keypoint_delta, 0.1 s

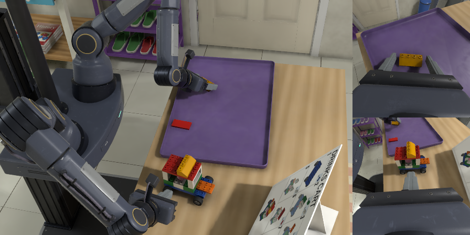R -91 973 689, 33 57 75, 91 0 -40, 0. L 32 1065 1248, 56 62 55, 70 0 -72, 81. Base. Camera 1093, -5 71 71, 100 7 0

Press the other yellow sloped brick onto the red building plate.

R500500500 L500507500 B500500500
